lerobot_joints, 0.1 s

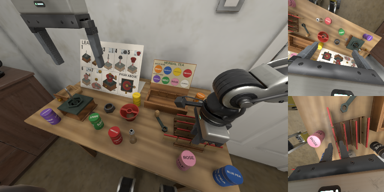R joints 129 38 -128 136 -76 61 0, 292 -139 91, 0 0 -100, 100 -8 0, 22. L joints -18 136 46 110 138 -91 46, 340 218 312, 0 0 -100, 0 100 0, 110. Torso joints 337. Base. Head 9 43. Camera 122 12 416, 72 11 -68, 15 -99 0
{"right_j1.pos": 128.6, "right_j2.pos": 37.7, "right_j3.pos": -128.1, "right_j4.pos": 136.3, "right_j5.pos": -76.4, "right_j6.pos": 61.0, "right_j7.pos": -0.2, "right_grip.pos": 20, "left_j1.pos": -17.6, "left_j2.pos": 136.4, "left_j3.pos": 46.0, "left_j4.pos": 109.7, "left_j5.pos": 137.6, "left_j6.pos": -90.8, "left_j7.pos": 46.4, "left_grip.pos": 100, "t1.pos": 337.2, "forward.pos": 0.0, "left.pos": 0.0, "turn_left.pos": 0.0, "pan.pos": 8.6, "tilt.pos": 43.0}

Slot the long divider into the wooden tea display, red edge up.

{"right_j1.pos": 126.5, "right_j2.pos": 38.1, "right_j3.pos": -127.4, "right_j4.pos": 136.3, "right_j5.pos": -78.3, "right_j6.pos": 61.6, "right_j7.pos": 0.6, "right_grip.pos": 20, "left_j1.pos": -17.6, "left_j2.pos": 136.6, "left_j3.pos": 46.1, "left_j4.pos": 109.4, "left_j5.pos": 137.8, "left_j6.pos": -91.0, "left_j7.pos": 46.3, "left_grip.pos": 100, "t1.pos": 335.8, "forward.pos": -0.2, "left.pos": 0.0, "turn_left.pos": 0.0, "pan.pos": 8.7, "tilt.pos": 42.9}
